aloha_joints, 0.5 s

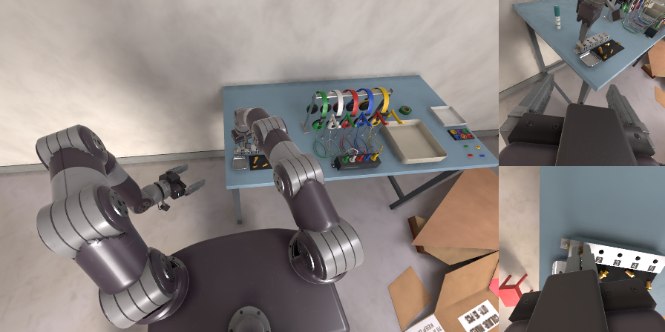R joints -10 75 11 41 0 43 -7, 636 -91 58, 15 2 -99, 28 -96 2, 7. L joints 22 41 37 107 -70 -65 -8, 444 138 148, 56 -69 -45, -79 -62 -3, 94. Torso joints 782. Camera 13 -11 844, 53 -10 -84, -18 -98 0
[0.382, 0.719, 0.648, 1.870, -1.227, -1.137, -0.134, 1.00, -0.168, 1.313, 0.200, 0.720, -0.003, 0.758, -0.114, 0.08, 0.782]

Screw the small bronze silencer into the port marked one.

[0.382, 0.719, 0.648, 1.871, -1.227, -1.137, -0.135, 1.00, -0.166, 1.318, 0.197, 0.716, 0.000, 0.766, 1.071, 0.00, 0.782]
